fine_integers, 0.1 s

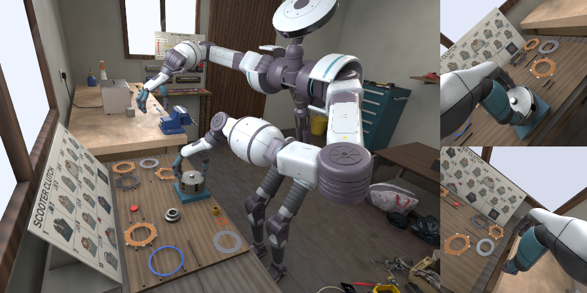R 600 -367 286, 0 1 -100, 100 0 0, 86, tips 22 5 153, 30 111 155, 6 112 154. L 570 -13 111, 0 0 -100, -90 44 0, 74, tips 21 -11 153, 30 -103 155, 5 -107 155. Base. Camera 953 734 647, -51 -74 -44, -84 53 8
59995,-36697,28630,-22224,-22118,-103,8596,2170,491,15328,2985,11088,15475,584,11167,15437,57004,-1289,11105,-16642,26609,18,7379,2125,-1102,15329,3015,-10337,15464,542,-10706,15478,0,0,0

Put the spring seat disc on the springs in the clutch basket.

59991,-36699,28625,-22181,-22131,-112,8621,2184,494,15325,2987,11057,15472,580,11198,15435,57006,-1289,11144,-16643,26611,26,7862,2117,-804,15340,3015,-10782,15470,597,-10806,15478,3,-11,-1
